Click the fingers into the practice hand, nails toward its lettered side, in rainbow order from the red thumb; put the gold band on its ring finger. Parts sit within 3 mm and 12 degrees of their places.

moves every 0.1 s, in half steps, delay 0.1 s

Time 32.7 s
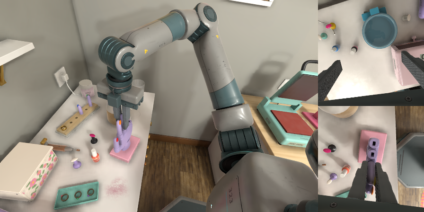C541 R479605335499600500595501468015e540527394 L415583193500600500520500598128e484537147

R504498502
R504494502
R504492502
hold
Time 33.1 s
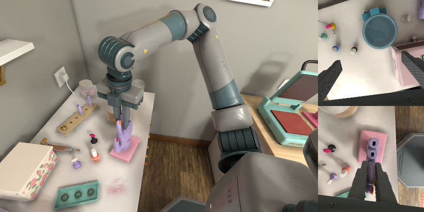C541 R479605335500600500595500468015e541527394 L415583193500600500520500598128e484538147

hold
hold
R504498500500500500500
hold
hold
hold
R502498500
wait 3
R502498500500500500523
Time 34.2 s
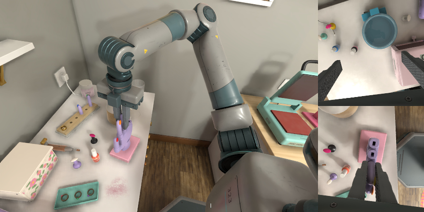C541 R479605335500600500595500467015e541527394 L415583193500600500520500598128e484537147

R504496502
R504494502
hold
R502492500
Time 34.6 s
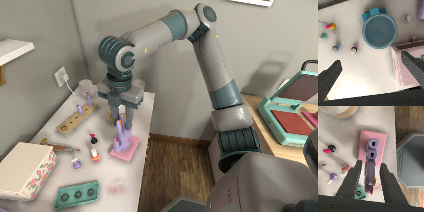C541 R479605336500600500595500467038e541527394 L415583193500600500520500598128e484537147

R502474500
R502448500
R502408500
R498380506500494500500
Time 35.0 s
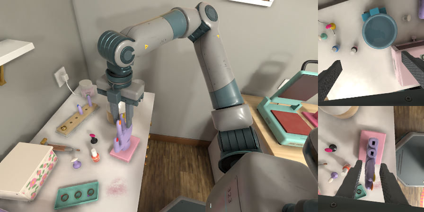C541 R479600336500600500594500467038e542526394 L415583193500600500520500598128e484537147

R482378526500474500500
R464398550500448500500
R446444572500414500500e470532514
R436486588502388498500e458554528
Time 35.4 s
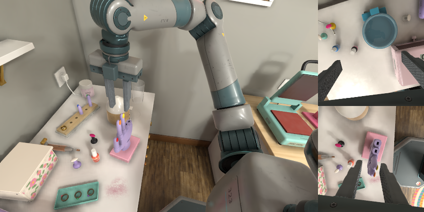C541 R476583339499600500598501482038e543523392 L415583193500600500520500598128e484537147

R432516594502374500500e452566534
R432530594502368500500e452572534
R434534592500366500500e454570530
R434536590500366500500e454572526
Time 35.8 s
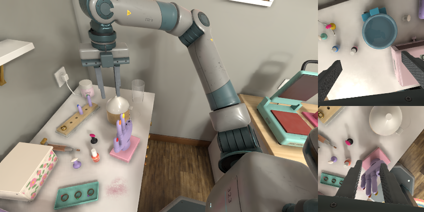C541 R465584353500600500589500545038e537532397 L415583193500600500520500598128e484537147

R434536590502368502500e452574524
R434536588502370502500e454570518
R436536588502370502500e458560512
R438536586500370502500
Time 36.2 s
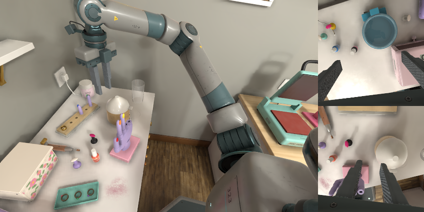C541 R455590367500600500539500592038e531543401 L415583193500600500520500598128e484537147

R436534584500370502500
R436538582500372502500
R436542580502372500500
R436550574502372500500
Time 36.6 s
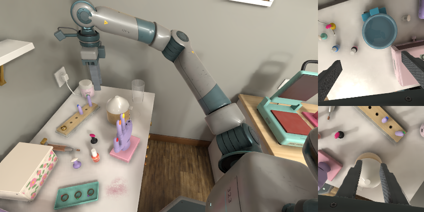C541 R445596380500600499472501596038e525551402 L415583193500600500520500598128e484537147

R434556568502372502500e448540482
R430568562502380502500
R424586556502398502500
R424594548502424502500
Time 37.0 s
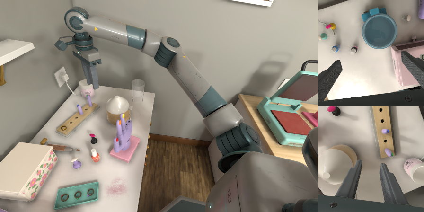C541 R434605390500600500419501559038e517557399 L415583193500600500520500598128e484537147

R434590536502454502500
R452568524
R472540512
hold
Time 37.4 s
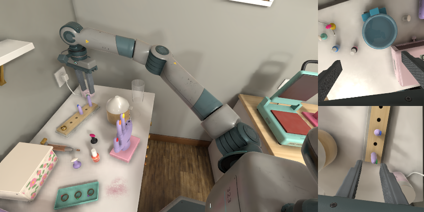C541 R424618396501600500407501536038e509565395 L415583193500600500520500598128e484537147

hold
hold
hold
R500522498
R500548496
